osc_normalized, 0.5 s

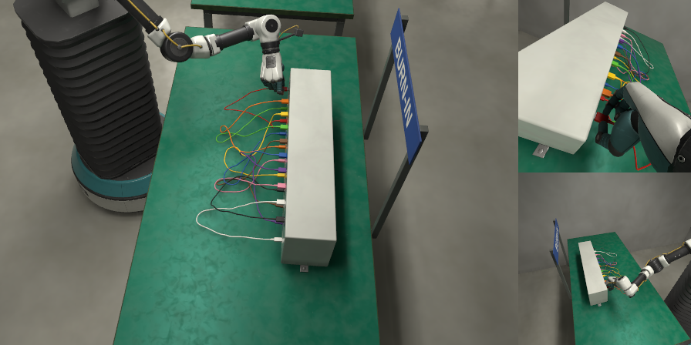R 368 -655 112, 19 -23 -96, -73 -68 1, 5, tips 17 32 108, 18 58 110, 7 45 62, -10 43 56, -22 42 51. Base. Camera -501 -1514 1344, 39 42 -82, 77 -64 3

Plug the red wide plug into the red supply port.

[-0.002, 0.004, 0.000, 0.021, 0.024, 0.004, 1.00, 0.011, 0.064, -0.033, 0.009, -0.046, -0.041, 0.000, 0.000, 0.000, 0.000, 0.000, 0.000, 0.000, 0.000, 0.000, 0.000, 0.000, 0.000]
